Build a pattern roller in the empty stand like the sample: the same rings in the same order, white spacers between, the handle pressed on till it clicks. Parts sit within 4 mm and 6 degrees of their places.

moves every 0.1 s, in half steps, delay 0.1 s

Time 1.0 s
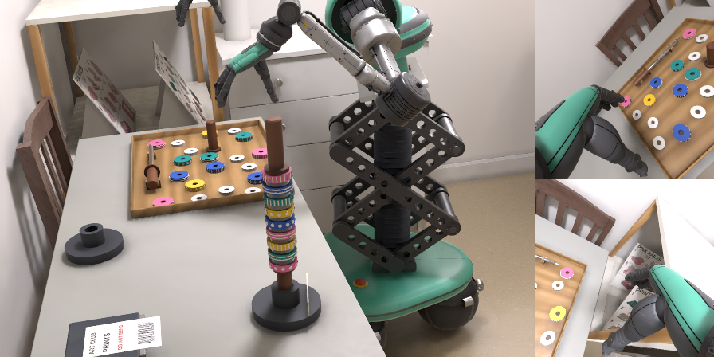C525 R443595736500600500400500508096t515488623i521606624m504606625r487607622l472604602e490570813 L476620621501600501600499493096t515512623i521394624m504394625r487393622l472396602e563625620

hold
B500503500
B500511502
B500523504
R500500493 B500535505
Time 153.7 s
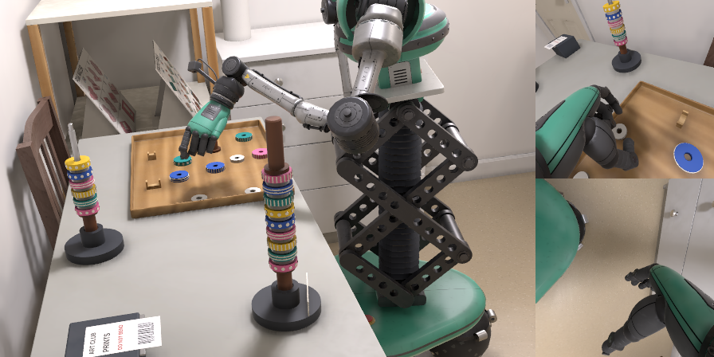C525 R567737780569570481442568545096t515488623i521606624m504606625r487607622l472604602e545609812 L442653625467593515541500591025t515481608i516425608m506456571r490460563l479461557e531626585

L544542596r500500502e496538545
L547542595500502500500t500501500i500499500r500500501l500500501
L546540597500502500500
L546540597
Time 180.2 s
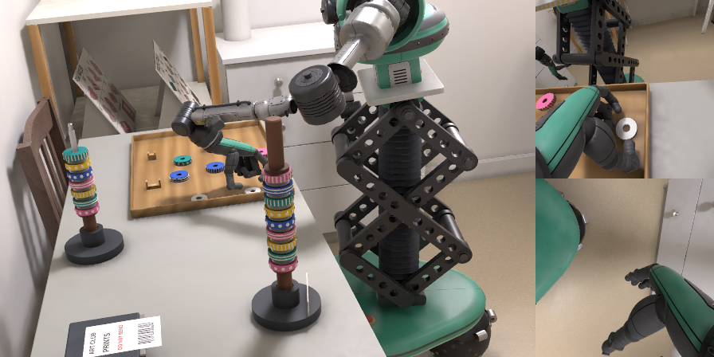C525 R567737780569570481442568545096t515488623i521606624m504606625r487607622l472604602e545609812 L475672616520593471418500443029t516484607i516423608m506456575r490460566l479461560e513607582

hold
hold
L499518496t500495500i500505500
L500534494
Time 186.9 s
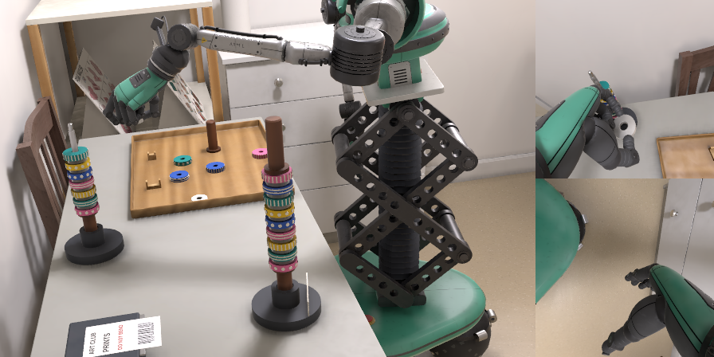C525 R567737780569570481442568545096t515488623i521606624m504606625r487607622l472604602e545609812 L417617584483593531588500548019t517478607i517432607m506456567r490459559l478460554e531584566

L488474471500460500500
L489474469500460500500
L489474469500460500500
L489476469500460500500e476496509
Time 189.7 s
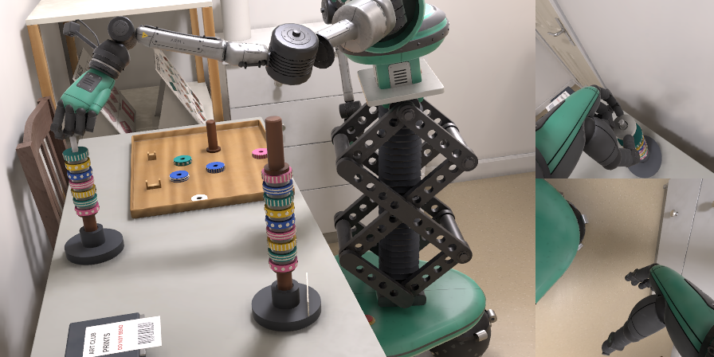C525 R567737780569570481442568545096t515488623i521606624m504606625r487607622l472604602e545609812 L392615563467593513536500593019t518478606i517431608m506456567r490459559l479460554e501586585

L500542500e505508497
L500522500
L500506500
hold
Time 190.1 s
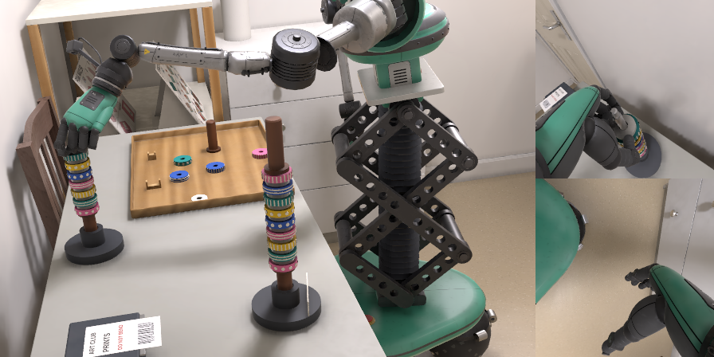C525 R567737780569570481442568545096t515488623i521606624m504606625r487607622l472604602e545608812 L392623562467593513536500593019t518478606i517431608m506456567r490459559l479460554e502588584

hold
Lr500500501l500500501
Lt500501504i499499505m500500501
Lt501508513i498487515m500501503r500500502
Lt496520517i496472517m500501505r500500502l500500502
Lt497529513i497464511m500500505l501501502
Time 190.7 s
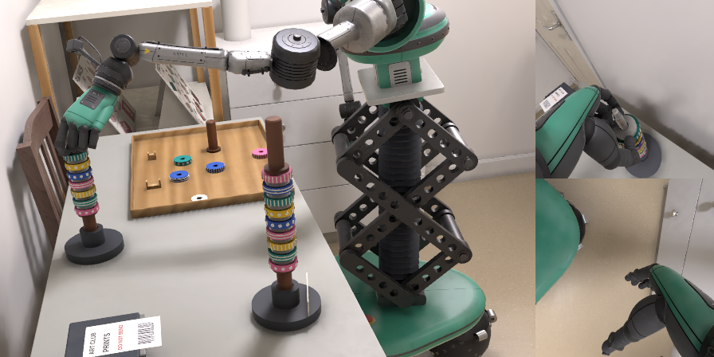C525 R567737780568570481442568545096t515488623i521606624m504606625r487607622l472604602e545609812 L392622562466593513536501593021t518480611i517431612m506456569r490459561l478460555e502588584

Lt500524506i499471504m500500504r500500502l501501504
Lt501516500r500500502
Lt500506499i502497500r500500502l500500502
Lt498503499r500500502l500500501
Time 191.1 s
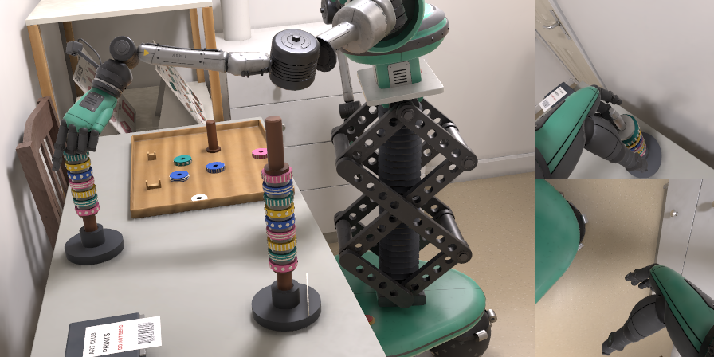C525 R567737780569570481442568545096t515488623i521606624m504606625r487607622l472604602e545609812 L391623562467594513536500593069t517510624i514395624m506457574r490459563l479461559e502589584

L506496500t498497501i500502501r500501502
L524496491t499491501i500507501
L549496480t500489501i500512501
L573496482t500488500i500513500
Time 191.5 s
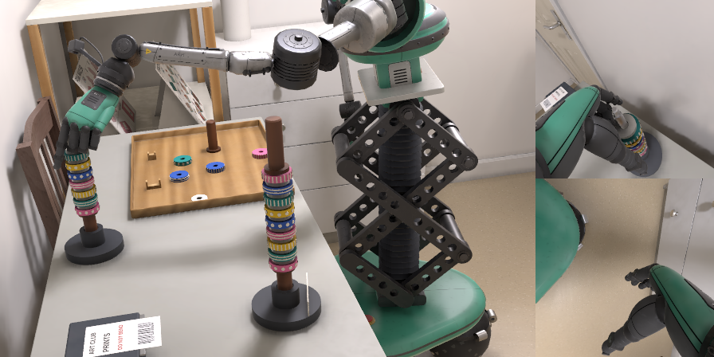C525 R567737780569570481442568545096t515488623i521606624m504606625r487607622l472604602e545609812 L393622562467593513536500593066t515508624i515398625m506457574r490459566l479461559e504589583

L581502497t500489500i500512500
L569516535t500488500i500511500
L549532569t500493500i500506500
L532544595t500495500i500504500
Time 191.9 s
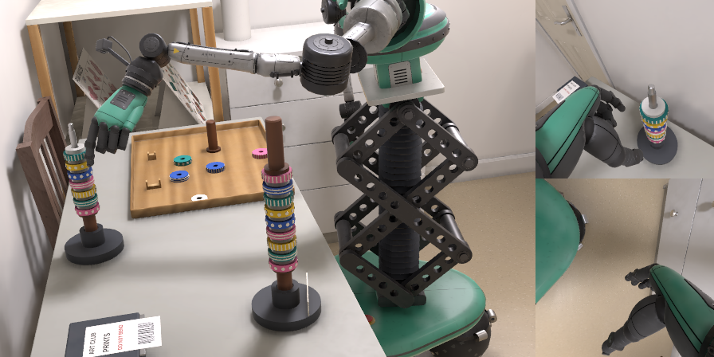C525 R567737780568570481442568545096t515488623i521606624m504606625r487607622l472604602e545609812 L408623562466593512536501593043t515494625i515414625m506457574r490460566l479461560e518589572

L525548605t500497500i500504500
L524550609t500499500i500501500e494514504
L524550609t500498500i500503500e489516509
L524548609t499500500i500499500e483520513
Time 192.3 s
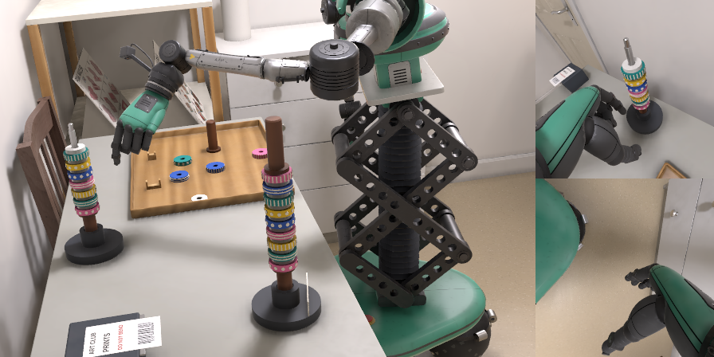C525 R567737780569570481442568545096t515488623i521606624m504606625r487607622l472604602e545609812 L414632582466593513536500593035t515488624i515419625m506457574r490460566l479461560e521592571

L524548609
L524550607
L524550607
L523548609
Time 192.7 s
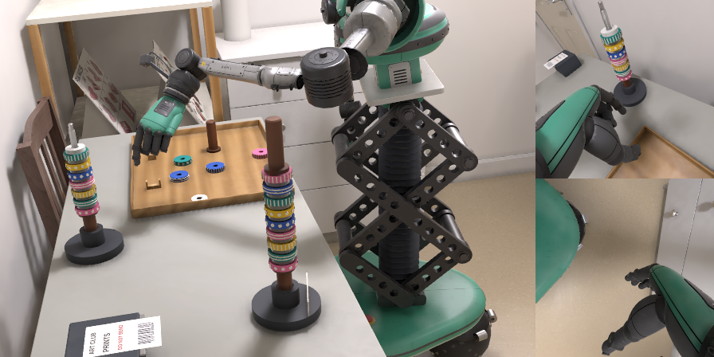C525 R567737780569570481442568545096t515488623i521606624m504606625r487607622l472604602e545609812 L419642604466593513536500593036t515488625i515419625m506457574r490460566l479461560e517597575

L522548606
L522550606e465536543
L522552606e465536550
L523554602e468538553
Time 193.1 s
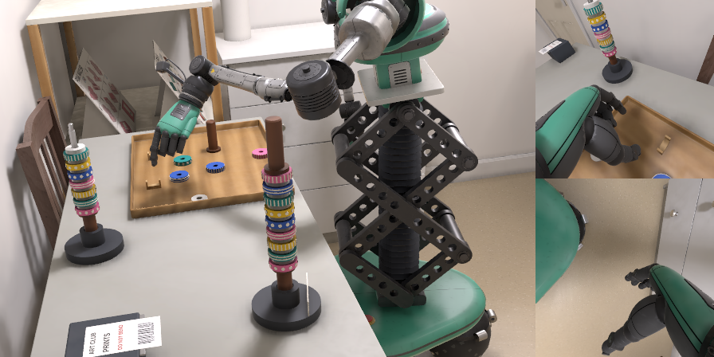C525 R567737780569570481442568545096t515488623i521606624m504606625r487607622l472604602e545609812 L424652625467593513536500593036t515488625i515419625m506457574r490460566l479461560e510605583

L522558593t501500500e474540555
L516560566
L508550539
L503530516
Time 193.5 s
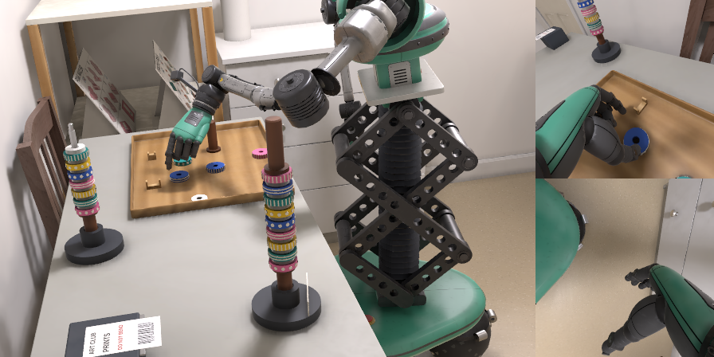C525 R567737780569570481442568545096t515488623i521606624m504606625r487607622l472604602e545609812 L428664644467593513537500593036t515488625i515419625m506457574r490460566l479461560e505613593

L503512505
hold
hold
hold
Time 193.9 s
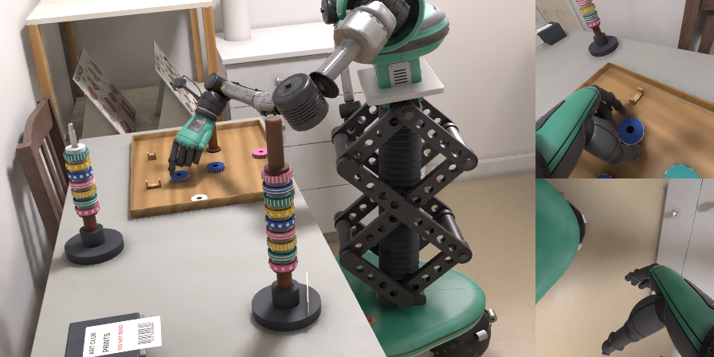C525 R567737780569570481442568545096t515488623i521606624m504606625r487607622l472604602e545609812 L429668646467593513536500593036t515488625i515419625m506457574r490460566l479461560e505615595

L499516497t500495500i500505500
L497530495502502501500
L499532497i500505500
L499520497t500496500i500505500
Lt500496500i500505500
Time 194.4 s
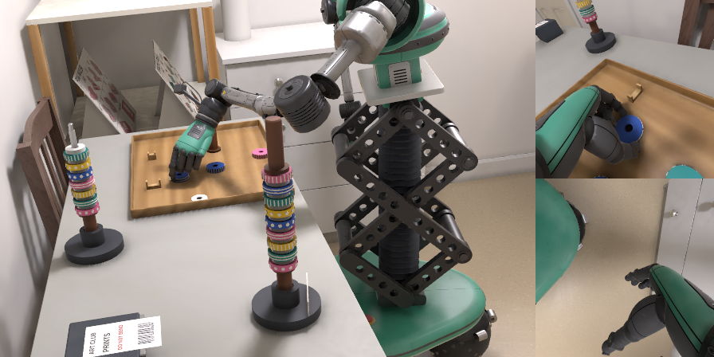C525 R567737780569570481442568545096t515488623i521606624m504606625r487607622l472604602e545609812 L428672645467593514537500593029t515484625i515423625m506457574r490460566l479461560e506616595

L500504500i500505500
L500504500i500502500
L500500500t500493499i501506499m500500497r500500497l500500498
L501478498l501500497
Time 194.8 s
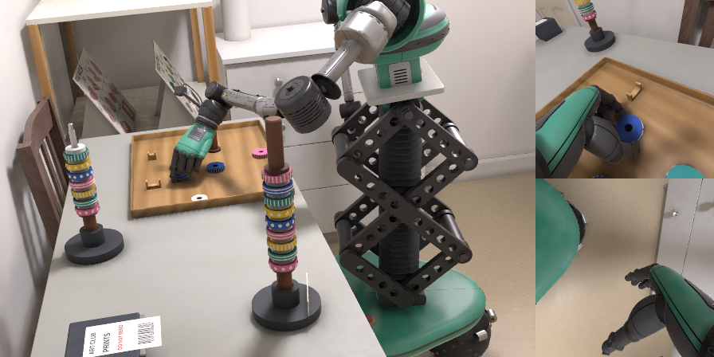C525 R567737780568570481442568545096t515488623i521606624m504606625r487607622l472604602e545609812 L428673645466593514537499593027t515483625i515425626m506457574r490460566l479461559e506616596

L498450493t500491499i501508499m500500497r500500497
L494416481i500508499m500500497r500500497l501499497e493466477
L490400465e496454467
L484396446m500500497r500500497l500500498
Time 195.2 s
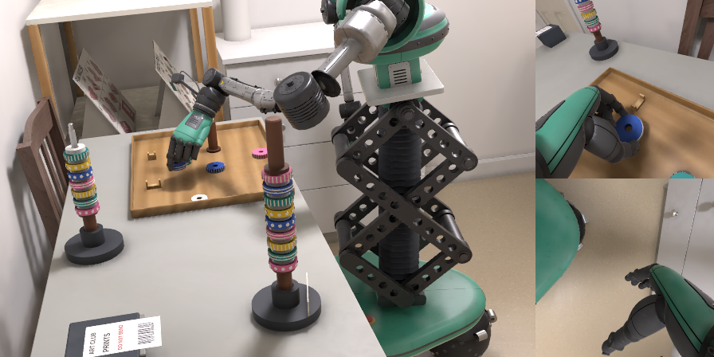C525 R567737780569570481442568545096t515488623i521606624m504606625r487607622l472604602e545609812 L428662643466593514537500593026t515482625i515426626m506457570r490460562l479461556e505613593

L479404430m500500497r500500497l500500498
L474416418t500495499i500505499m500500497r500499498l500499498
L470422410m500499498l500499499
L470426406i501505499m500499500r500499500
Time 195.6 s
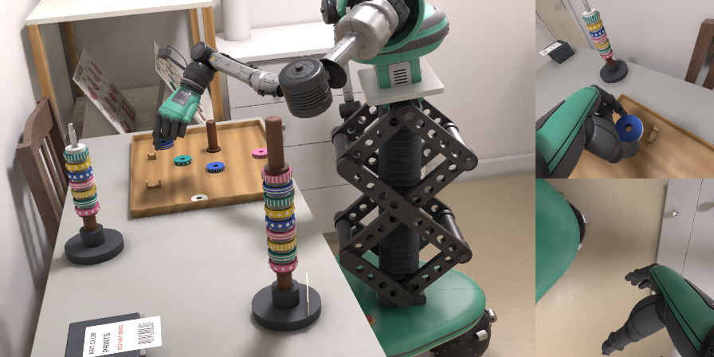C525 R567737780569570481442568545096t515488623i521606624m504606625r487607622l472604602e545609812 L423643629467593514537499593026t515482624i515426625m506457566r490459559l479460553e507604585

L470426406m500500501r499499501l500500501e519456466
L471428408
L472428407
L472428407t501494499i501506499
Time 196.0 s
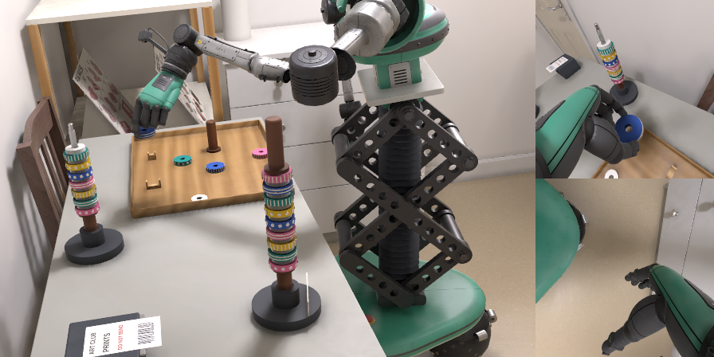C525 R567737780569570481442568545096t515488623i521606624m504606625r487607622l472604602e545609812 L417628610467593514537499593027t515483624i515426625m506456567r490458560l478460554e511596578

L470426406t501493499i500507499m500500499r500500499
L472426407t501492499i500508499l500500499
L472426407m500499498r500499498
L470430406l500499498e494472500
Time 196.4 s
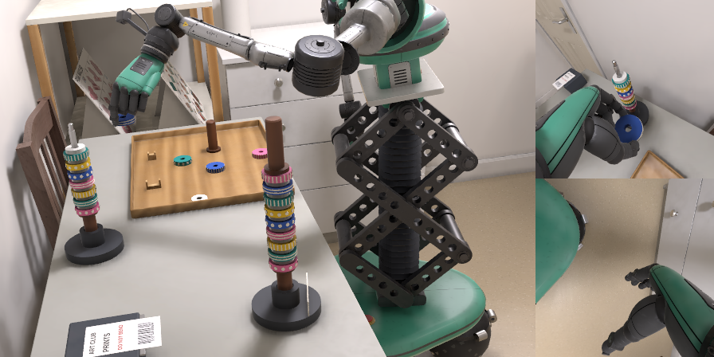C525 R567737780569570481442568545096t515488623i521606624m504606625r487607622l472604602e545609812 L410614591467593514537499593026t515482624i515426625m507456566r490458559l478459554e513590575

L468436403e486468504
L468450399
L468464399
L472482413
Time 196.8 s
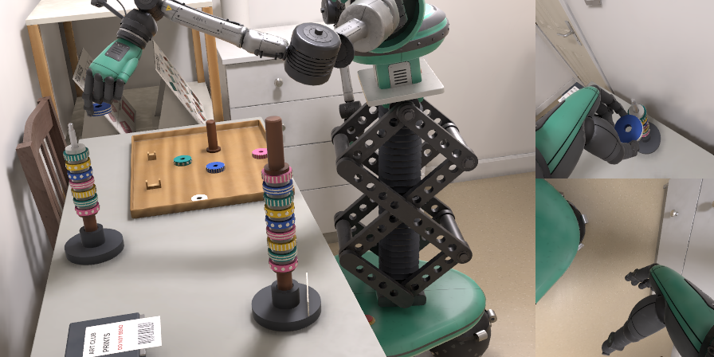C525 R567737780569570481442568545096t515488623i521606624m504606625r487607622l472604602e545609812 L404602571467593514537499593027t515482624i515426625m506455565r490457558l478459552e511584576

L479494434
L488500465
L495500488
L500500500
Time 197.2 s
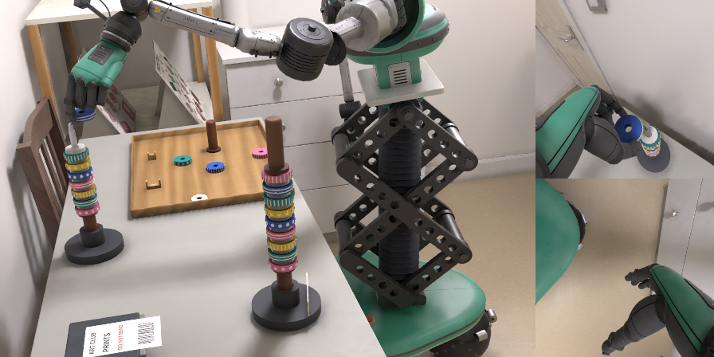C525 R567737780569570481442568545096t515488623i521606624m504606625r487607622l472604602e545609812 L400600559467593514537499593027t515482624i515426625m506455565r490457558l478459552e507583579

hold
hold
L481500506
L464500514
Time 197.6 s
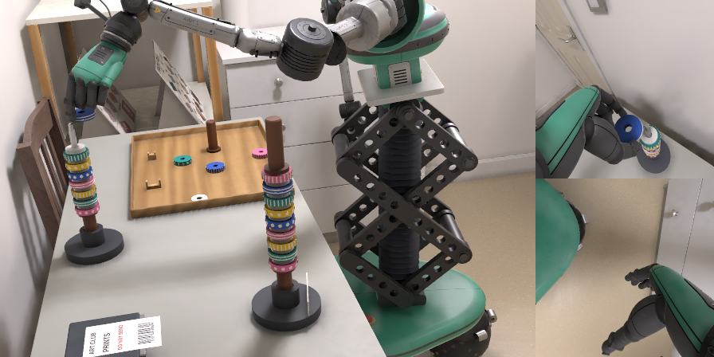C525 R567737780569570481442568545096t515488623i521606624m504606625r487607622l472604602e545609812 L400600559467593514537499593027t515482624i515426625m506455565r490457558l478459552e507583579

L456504517
L466510514
L481516506
L496522501
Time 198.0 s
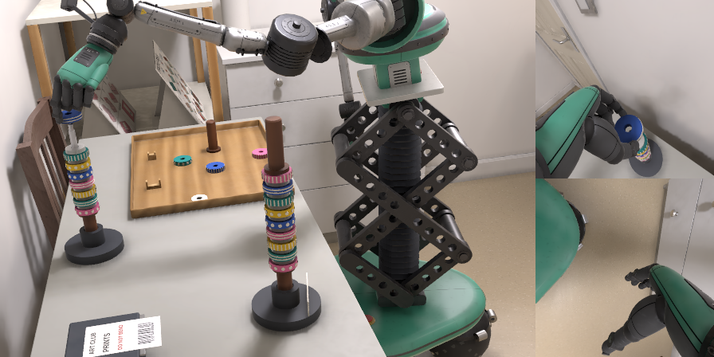C525 R567737780569570481442568545096t515488623i521606624m504606625r487607622l472604602e545609812 L392602562467593514537499593027t515482624i515426625m506455565r490457558l478459552e501582585

L501528498
L501534498
L500544500
L500548500
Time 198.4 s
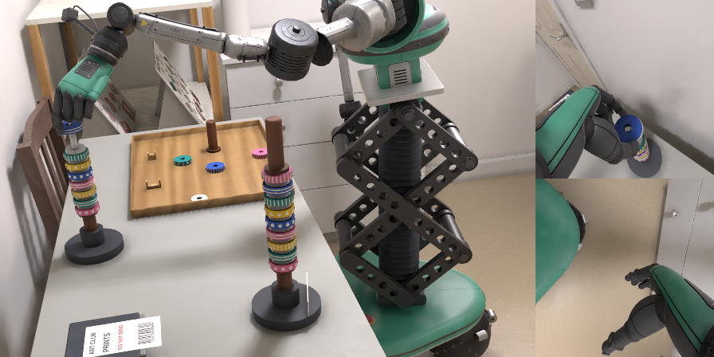C525 R567737780569570481442568545096t515488623i521606624m504606625r487607622l472604602e545609812 L392608562467593514537500593027t515482624i515426625m506455565r490457558l478459552e501584585

L500544500
L500532500
L502518501
hold
